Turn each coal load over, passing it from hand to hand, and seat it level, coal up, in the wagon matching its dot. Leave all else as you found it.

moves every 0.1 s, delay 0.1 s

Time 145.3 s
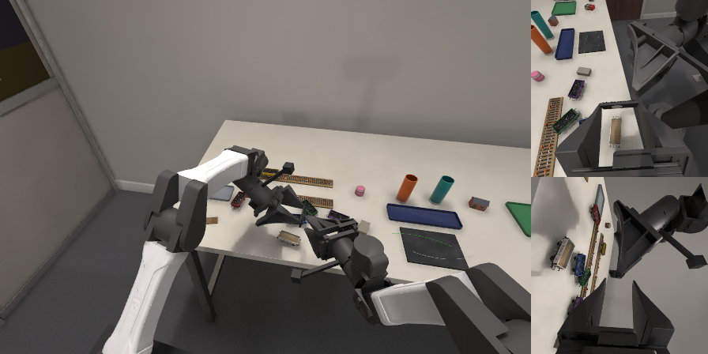C541 R527641366466512593496401512044 L524641372573563473472491404061

R496513512
R496512509
hold
hold
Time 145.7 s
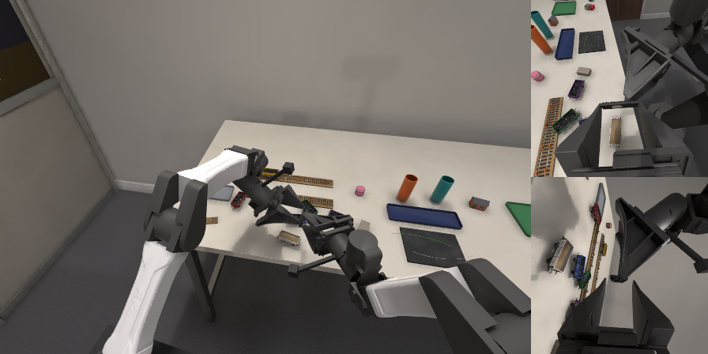C541 R525642369466513593495401512044 L524641372573563473472491404061

hold
hold
R498510503498500498478
hold
hold
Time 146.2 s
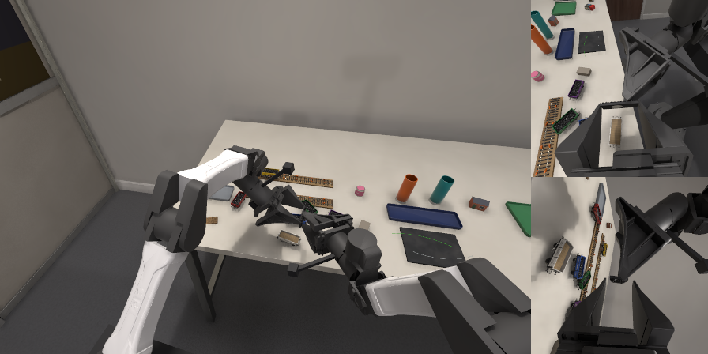C541 R525642369466513593495401512031 L524641372573563473472491404061

R498508503499500498493
hold
hold
L502504501497500499514
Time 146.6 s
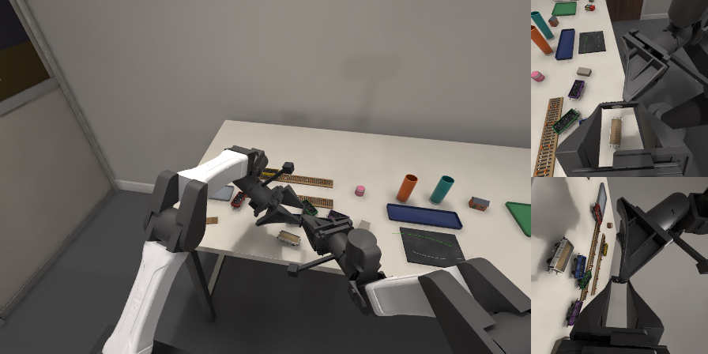C541 R525642369466514593495401513026 L524640372573563473472491404061

hold
hold
hold
R500510497498498495500 L496500501496500499500
R505513486499495487500 L487493500495501500500
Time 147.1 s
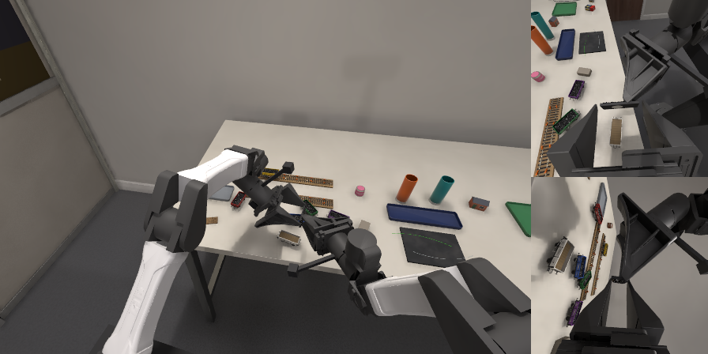C541 R525642369466514593495401513026 L524640372573563473472491404075

R507524482498491479500 L478486505
R505539484496487471500 L469481513497499499500
R502545492496484465500 L461482522498496498500
R499540502498481462500 L458488526498494498500
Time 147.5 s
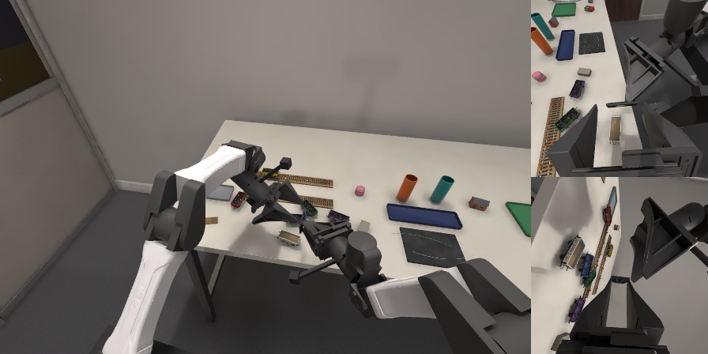C541 R526649367464521591479403514026 L520636374573563473472491404075

R496535510500479461500 L460495526497493498500
R494530515502476461500 L466501522496493498500
R495534513501476461500 L473504516496494499500
R498538509500475461500 L478504511496495498500
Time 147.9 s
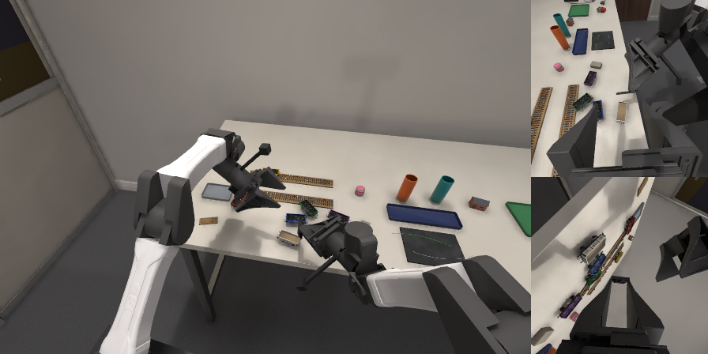C541 R525653370459529587452412507026 L509632382575563479479492402075

R500539505499475463500 L485503508
R501535503499475465500
R502530502499475468500 L495503502
R502526501500476470500 L498503501498500498500
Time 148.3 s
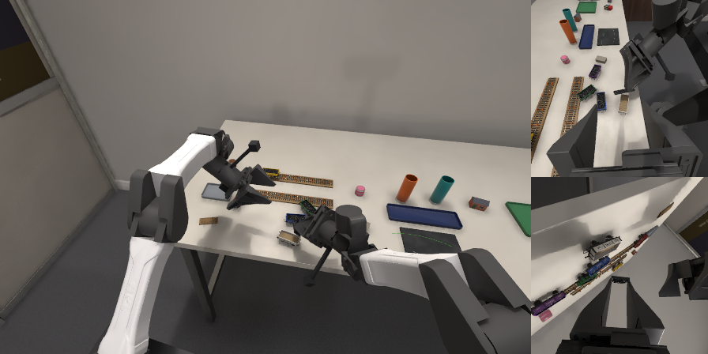C541 R524658374455539580427432492026 L503632385576563482484491402075

R503523501500476472500
R504522500500476473500
R504521499500475474500
R504520497500475476500
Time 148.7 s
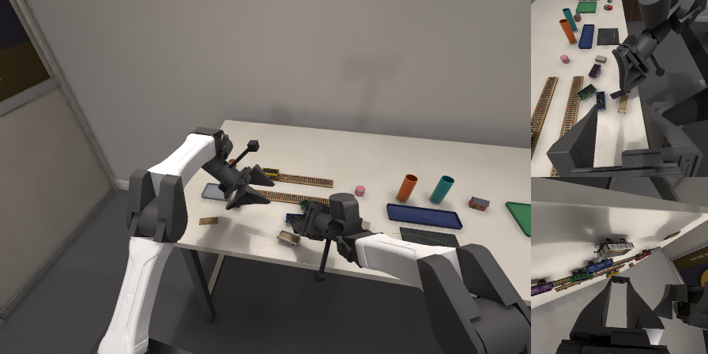C541 R524660377451548573416452476026 L503632384576563481484490402075

R504518496501475477500
R504517496501474478500
R504516495501474479500
R504514496501474480500
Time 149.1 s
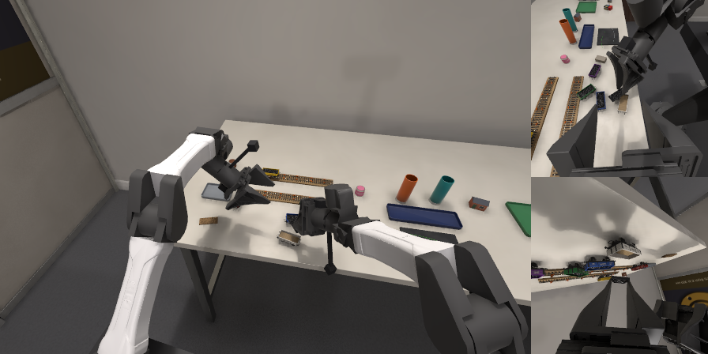C541 R524661378449555566414470458026 L503632384576563481484490402075

R502512494501473481500
R499511492502472482500
R497510490502471482500
R496510489502471483500
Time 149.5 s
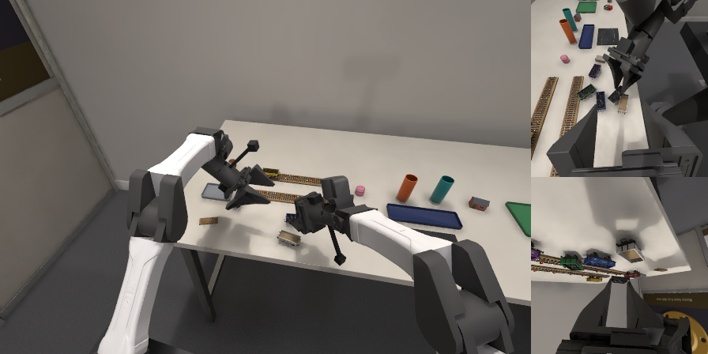C541 R525660380445562557423489438026 L503632384576563481484490402075

R497509489502471484500
R498508489503470485500
R498507489503470486500
R497506491504471487500
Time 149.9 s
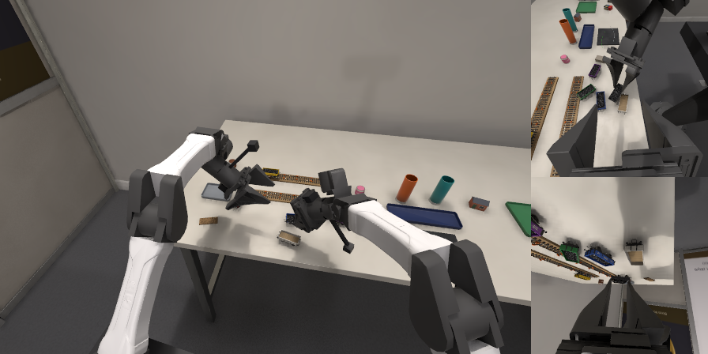C541 R525659380443566549435501424026 L503632384576563481484490402075

R496507493504474489500
R495508495504477492500
R496516492502481493500
R497528487498484494500
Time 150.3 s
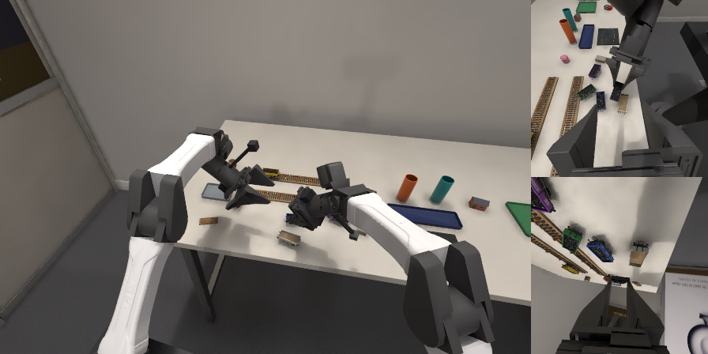C541 R525657380441570541455514412026 L503632384576563481484490402075

R498533485495488496500
hold
R497525489494495499500
R497518492
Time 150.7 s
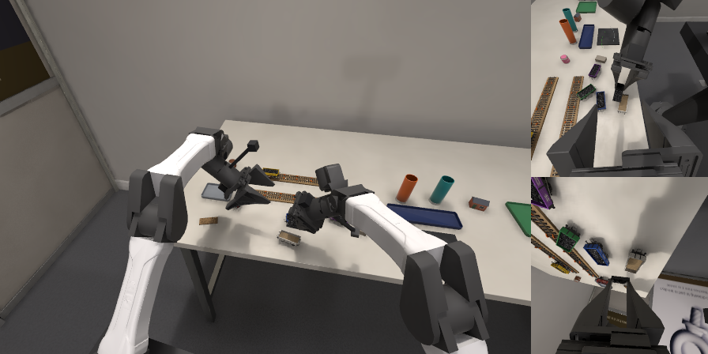C541 R525661378441572535464515408026 L503632384576563481484490402075

hold
hold
R497499503504499500500
R497490511511499499500
R497492511512500499500
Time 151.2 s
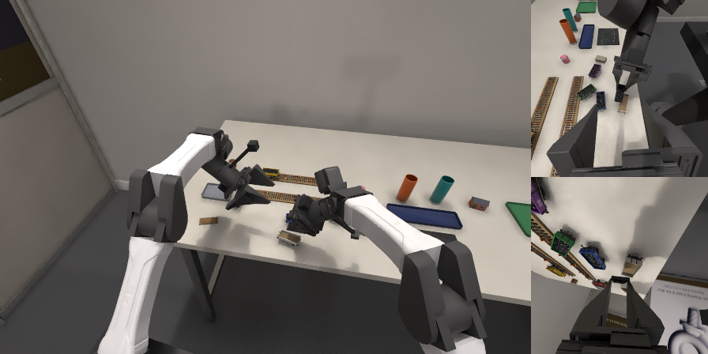C541 R525662377441573535464515408026 L503632384576563481484490402075

R497496509511500498500
R492492506
R487486505509501500500
R485483503
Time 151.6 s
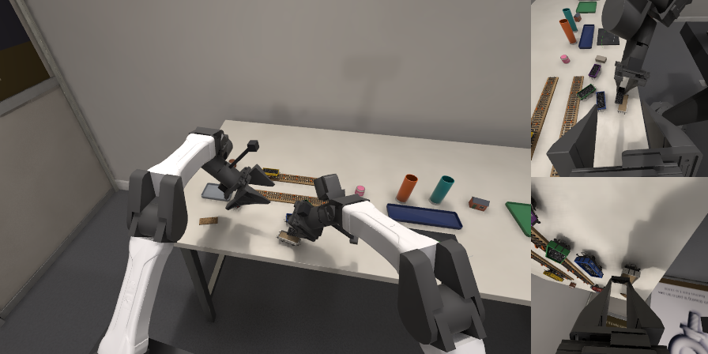C541 R525668378442573537464518408026 L503632384576563482484490402075

R485483501506500501500
R488483501
hold
hold
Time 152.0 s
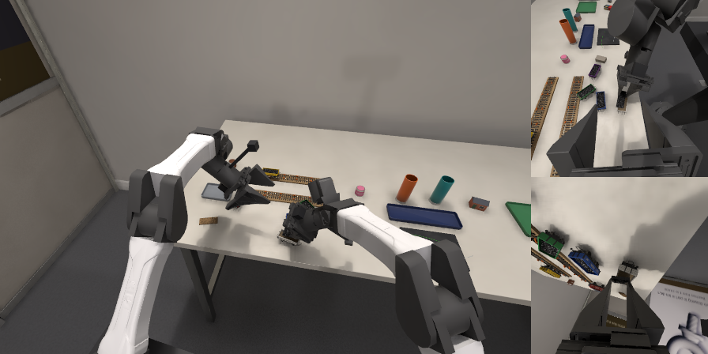C541 R522668377442572538465520408026 L503632385576563482484490402075

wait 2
R497482504
R496482504
R494482503
R492482503
R490482502
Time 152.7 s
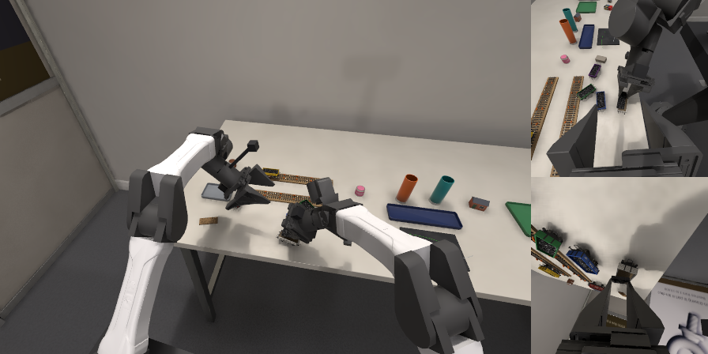C541 R521668377442572538465520408026 L503632385576563482484490402075

R489482502
R490482502
R491483502
R493483502
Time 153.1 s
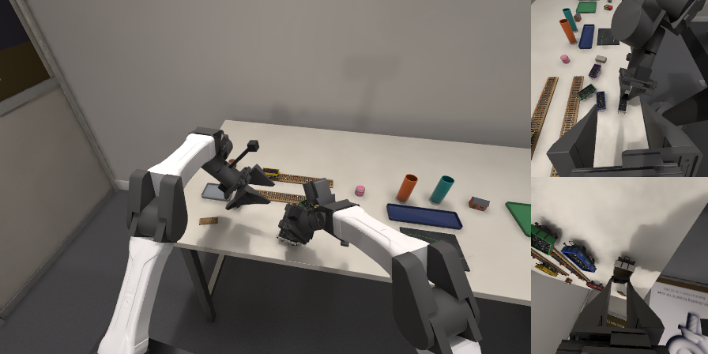C541 R519668376442572537465519408026 L503632385576563482484490402075

R494484503
hold
hold
hold
hold
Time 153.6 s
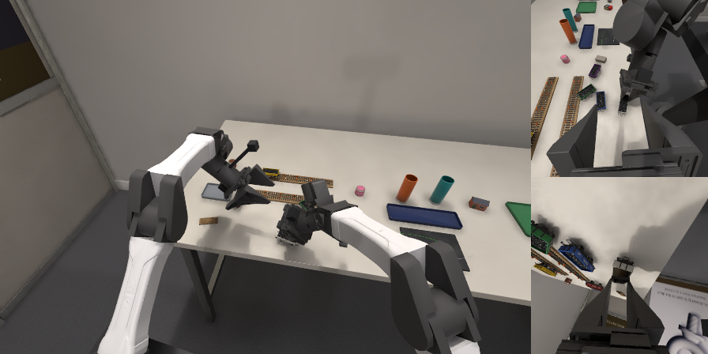C541 R518668376442572538465520408026 L503632385576563482484490402075

R496483503505502500500
R497483503505503499500
hold
hold
hold
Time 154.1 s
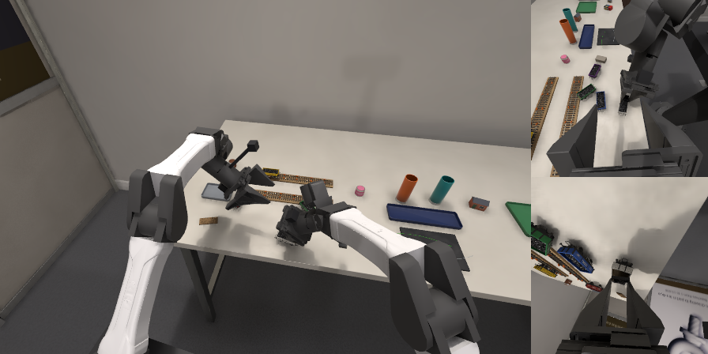C541 R518669375443573538464520409026 L503632385576563482484490402075

hold
hold
R497480504504501501510
R497480504504501501508
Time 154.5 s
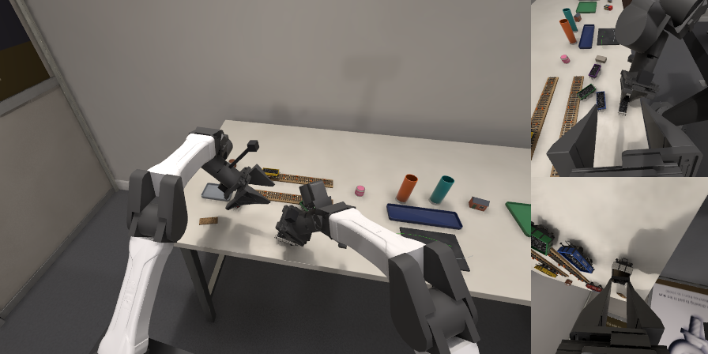C541 R518669375444573539464521409026 L503632385576563482484490402075

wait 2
R497479504
R498473503
R500465502503501500500
R499456501
R499448501
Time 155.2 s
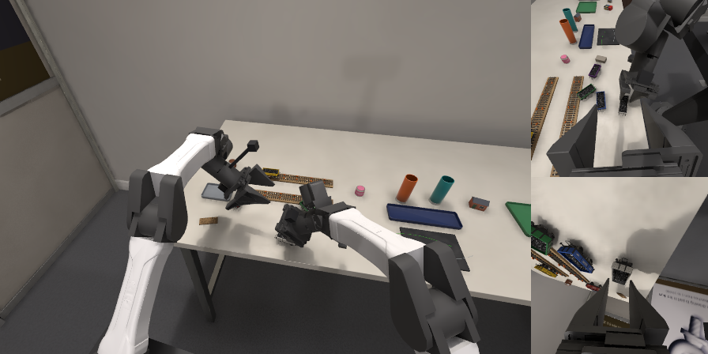C541 R518669375444573539464520409034 L503632385576563482484490402075

R498448504505501501500
R497453506
hold
R498473503
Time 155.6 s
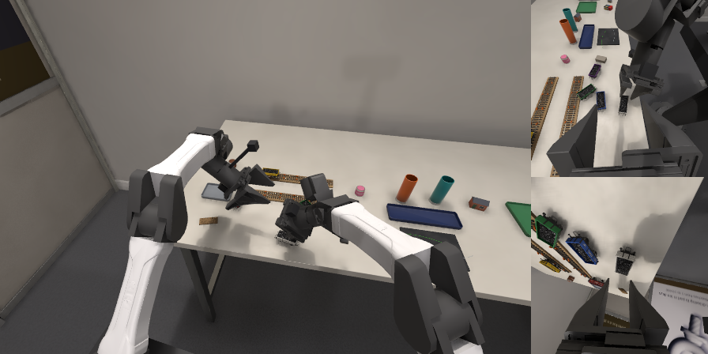C541 R518662376444573539464521409034 L503632385576563482484490402075

hold
hold
R501464500504500500540
R504450496505499500540
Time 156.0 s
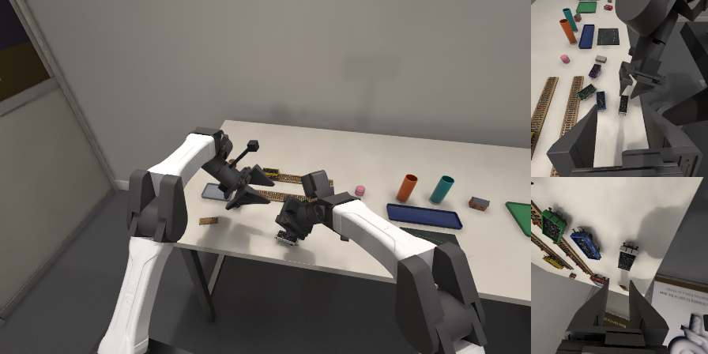C541 R518661376443572540464522409034 L503632385576563482484490402075

R510439483504499501528
R515430470504498502500
R519429456505498503500
R522439445504498502500
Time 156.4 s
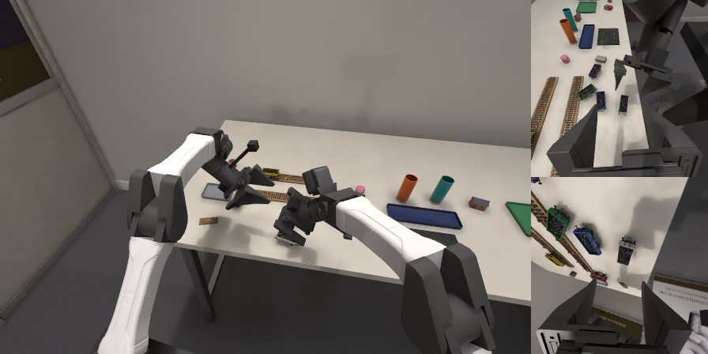C541 R520654373443572540464522409075 L503632385576563482484490402075

R521457444
R519472451
R514484463501499501500
R510490474
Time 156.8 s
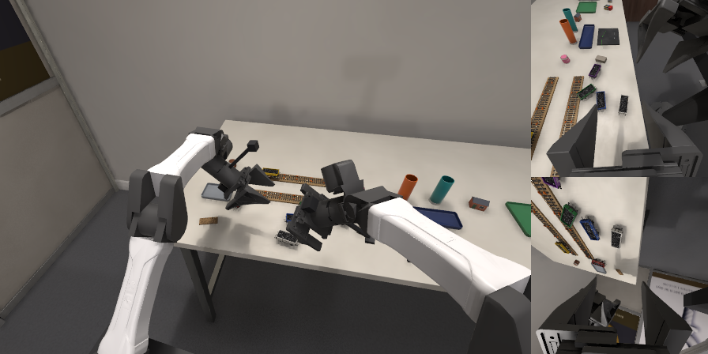C541 R526639357443571541464523410075 L503632385576563482484490402075

R506491485
hold
hold
hold
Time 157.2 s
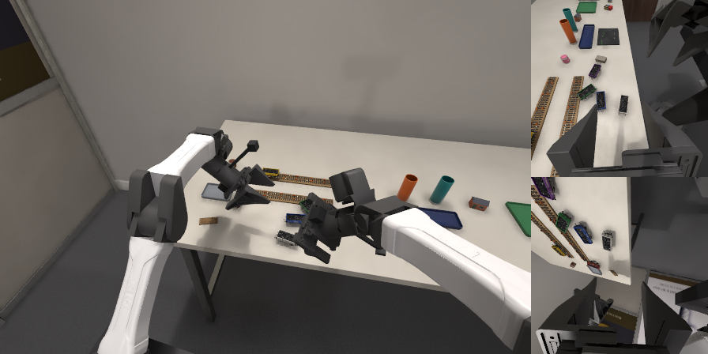C541 R528639350443573539464521409075 L503632385576563482484490402075

hold
hold
hold
hold
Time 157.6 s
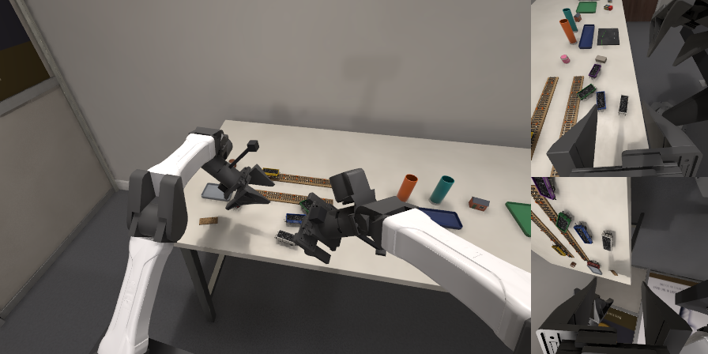C541 R528639351443572539464522409075 L503632385576563482484490402075

hold
hold
hold
hold
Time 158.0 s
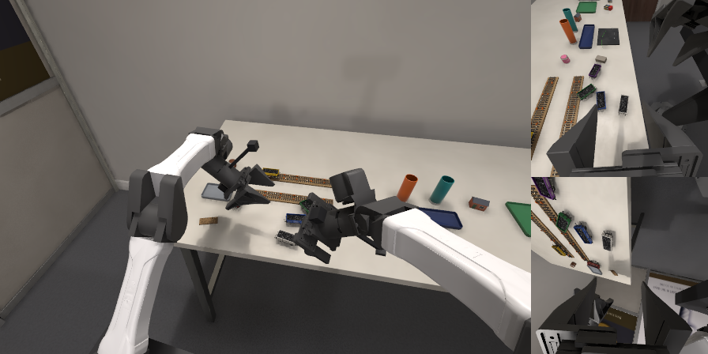C541 R528639351443572539464522409075 L503632385576563482484490402075

done
